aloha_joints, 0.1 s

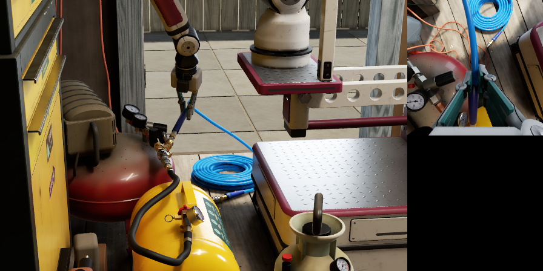R joints -6 62 -27 143 -13 -23 -64, 612 -180 375, -3 -32 -95, -93 35 -9, 10. Torso joints 67. Camera 780 1773 1015, -11 -93 -34, -99 11 0
[-0.102, 1.084, -0.472, 2.496, -0.225, -0.409, -1.118, 0.08, 0.067]

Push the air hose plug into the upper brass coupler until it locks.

[-0.140, 1.068, -0.472, 2.497, -0.213, -0.390, -1.115, 0.00, 0.067]
